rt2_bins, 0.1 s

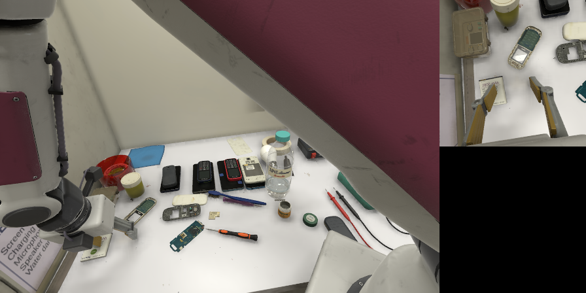R 556 124 26, 29 -24 -93, -65 -76 -1, 74. Camera 145 178 457, 55 -64 -54, -79 -61 -8

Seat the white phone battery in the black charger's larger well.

0 133 134 129 128 128 128 123
